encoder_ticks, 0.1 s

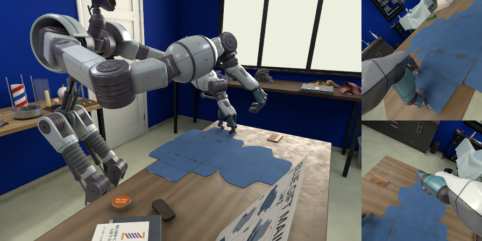R joints 101 33 -67 94 52 -91 78, 831 -86 210, -11 19 -97, 91 -37 -18, 0, tips 83 118 98, 34 101 129, 7 105 138. L joints 92 49 -83 99 67 -41 7, 760 139 6, 5 -4 -100, -70 71 -6, 31, tips 20 -23 136, 23 -95 140, 9 -55 93. Torso joints 441. Base. Camera 853 -1024 461, -27 90 -33, 96 29 1
3197,2423,1282,3113,2644,1007,2936,0,83,118,98,34,101,129,7,105,138,3090,2610,1109,3169,2814,1586,2122,31,20,-23,136,23,-95,140,9,-55,93,441,0,0,2048

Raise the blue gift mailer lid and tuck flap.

3183,2386,1262,3006,2591,1072,2924,0,83,118,98,34,101,129,7,105,137,3082,2597,1099,3145,2821,1586,2106,42,18,-19,138,21,-108,144,9,-55,93,440,0,0,2048
